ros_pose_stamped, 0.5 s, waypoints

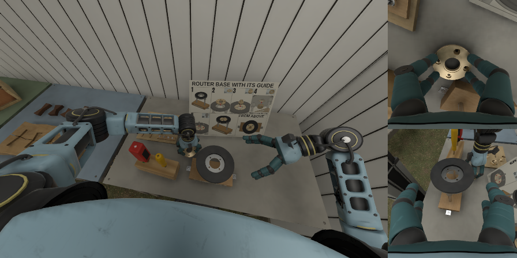R 319 -159 222, -14 81 -57, 98 17 0, 112, tips 19 -66 131, 19 66 131, -19 66 131, -19 -66 131. L 390 85 30, 0 -1 -100, 42 -91 0, 49, tips 19 33 131, 19 -32 131, -19 -32 131, -19 32 131. Base. Head 10 57. Camera 123 12 652, 53 10 -84, 17 -98 0
right_pose: {position: {x: 0.3194, y: -0.1589, z: 0.2219}, orientation: {x: -0.569, y: -0.679, z: -0.299, w: 0.355}}
right_gripper: {position: 0.1117}
right_thumb: {thumb_x: 0.0186, thumb_y: -0.0659, thumb_z: 0.1311}
right_index: {index_x: 0.0186, index_y: 0.0657, index_z: 0.1312}
right_middle: {middle_x: -0.0186, middle_y: 0.0657, middle_z: 0.1312}
right_ring: {ring_x: -0.0186, ring_y: -0.0657, ring_z: 0.1312}
left_pose: {position: {x: 0.3898, y: 0.0849, z: 0.0299}, orientation: {x: 0.977, y: 0.213, z: -0.001, w: 0.003}}
left_gripper: {position: 0.0488}
left_thumb: {thumb_x: 0.0189, thumb_y: 0.0326, thumb_z: 0.1307}
left_index: {index_x: 0.0186, index_y: -0.0325, index_z: 0.1310}
left_middle: {middle_x: -0.0186, middle_y: -0.0325, middle_z: 0.1309}
left_ring: {ring_x: -0.0186, ring_y: 0.0325, ring_z: 0.1310}
base: {forward: 0.0000, left: 0.0000, turn_left: 0.000}
head: {pan: 0.176, tilt: 0.996}

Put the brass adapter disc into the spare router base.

right_pose: {position: {x: 0.3189, y: -0.1592, z: 0.2220}, orientation: {x: -0.569, y: -0.679, z: -0.299, w: 0.355}}
left_pose: {position: {x: 0.3781, y: 0.0680, z: 0.1800}, orientation: {x: 0.977, y: 0.213, z: -0.005, w: -0.011}}
left_gripper: {position: 0.0341}
left_thumb: {thumb_x: 0.0187, thumb_y: 0.0197, thumb_z: 0.1281}
left_index: {index_x: 0.0186, index_y: -0.0117, index_z: 0.1261}
left_middle: {middle_x: -0.0186, middle_y: -0.0112, middle_z: 0.1259}
left_ring: {ring_x: -0.0186, ring_y: 0.0112, ring_z: 0.1260}
base: {forward: 0.0000, left: 0.0002, turn_left: 0.000}
head: {pan: 0.174, tilt: 0.995}
